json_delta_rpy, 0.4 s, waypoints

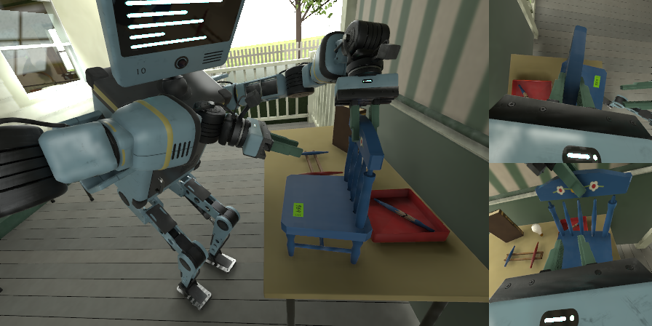R 540 -4 277, 73 54 -43, 60 -80 1, 29. L 674 43 307, 20 -55 -81, -94 -35 0, 21. Base. Camera 723 -433 519, -53 68 -50, 82 55 -12

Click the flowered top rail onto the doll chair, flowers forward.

{"right": {"position": {"x": 6.8, "y": 2.2, "z": -5.0}, "grip": 0.29}, "left": {"position": {"x": -0.2, "y": 0.4, "z": -0.3}, "grip": 0.00}, "base": {"forward": -0.4, "left": 0.0, "turn_left": 0.0}}
